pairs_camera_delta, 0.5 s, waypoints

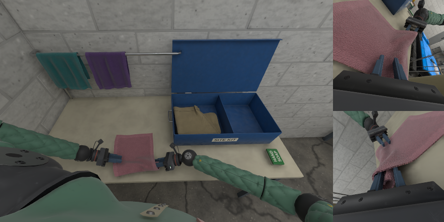R -71 304 820, -95 23 23, 15 -30 94, 27. L -283 291 850, 89 28 36, 27 31 -91, 26. Base. Head 20 49. Camera 859, 0 -65 -76

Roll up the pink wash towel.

R: position x=+39 y=-4 z=-3 rotation rx=+1.7 ry=+0.4 rz=-1.4 | L: position x=+0 y=+1 z=+1 rotation rx=-0.3 ry=-0.1 rz=+0.1 grip=+1 | base forward=+0 left=+0 turn_left=+0.0
